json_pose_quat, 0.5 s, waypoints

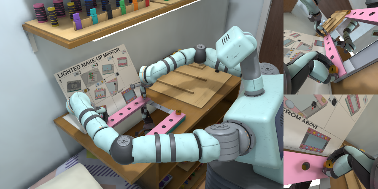R 635 -3 49, -1 0 -100, 73 -68 -1, 21, tips 14 23 104, 18 56 105, 4 56 105. L 655 281 48, 0 -1 -100, -17 99 -1, 21, tips 13 -23 104, 18 -57 105, 3 -56 105. Base. Camera -13 803 754, 53 -64 -56, -79 -61 -5
{"right": {"position": [0.635, -0.003, 0.049], "rotation": [0.003, -0.916, -0.401, 0.004], "gripper": 0.021, "thumb": [0.014, 0.023, 0.104], "index": [0.018, 0.056, 0.105], "middle": [0.004, 0.056, 0.105]}, "left": {"position": [0.655, 0.281, 0.048], "rotation": [0.000, -0.085, 0.996, -0.003], "gripper": 0.021, "thumb": [0.013, -0.023, 0.104], "index": [0.018, -0.057, 0.105], "middle": [0.003, -0.056, 0.105]}, "base": [0.000, 0.000, 0.000]}

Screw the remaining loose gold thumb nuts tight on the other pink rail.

{"right": {"position": [0.635, -0.004, 0.049], "rotation": [0.002, -0.957, -0.290, 0.004], "gripper": 0.006, "thumb": [0.013, 0.036, 0.100], "index": [0.017, 0.046, 0.103], "middle": [0.004, 0.050, 0.103]}, "left": {"position": [0.655, 0.279, 0.049], "rotation": [0.001, 0.030, 1.000, -0.003], "gripper": 0.006, "thumb": [0.013, -0.038, 0.100], "index": [0.017, -0.045, 0.101], "middle": [0.004, -0.052, 0.104]}}
